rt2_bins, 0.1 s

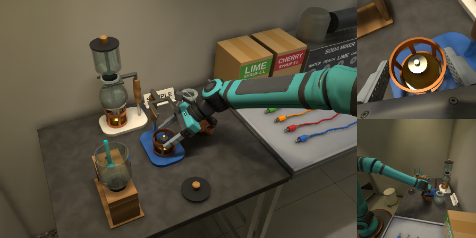R 758 114 76, 42 66 -63, 84 -54 0, 77. Camera 201 623 811, 53 -54 -66, -71 -70 0

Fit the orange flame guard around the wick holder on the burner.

0 128 128 128 128 128 128 30
